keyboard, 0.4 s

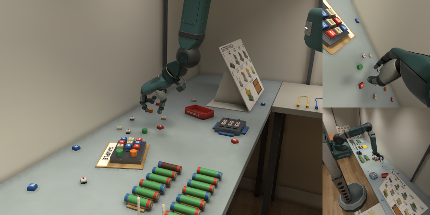R -26 340 1006, 2 95 30, -98 -4 19, 17, tips 15 25 125, 15 69 126, 7 43 74. Base. Camera 426, 0 31 95, 100 -1 0

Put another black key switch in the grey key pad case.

> a72 f35 s9 i1 q7 l2
